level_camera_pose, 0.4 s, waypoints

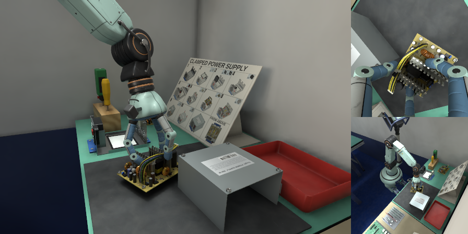R -40 255 490, 23 95 -22, -71 32 63, 62, tips 0 -33 146, 37 21 146, -36 21 147. Base. Camera 330, 0 31 95, 100 -1 0
R490564372523595478429532563062t500500500i500500500m500500500 B500500500

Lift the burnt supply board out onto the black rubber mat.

R490566372523595478429532563047t500510497i477491493m523491493
